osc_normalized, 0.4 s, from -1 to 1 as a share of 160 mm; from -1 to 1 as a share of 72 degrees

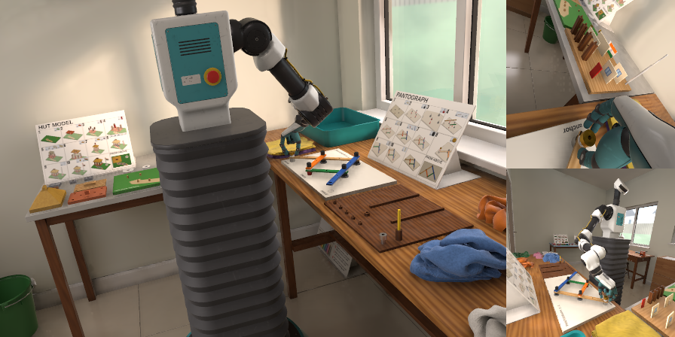R 426 -398 59, 0 -1 -100, 69 73 -1, 30, tips 15 25 124, 24 69 126, 6 70 126, -10 40 66, -21 39 60. Base. Camera -1266 114 634, 92 -18 -34, -24 -96 -12

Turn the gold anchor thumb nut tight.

[0.005, -0.001, -0.005, 0.001, 0.001, 0.193, 0.70, 0.001, 0.015, 0.001, 0.000, -0.035, -0.006, 0.000, -0.049, -0.003, 0.000, 0.000, 0.000, 0.000, 0.000, 0.000, 0.000, 0.000, 0.000]
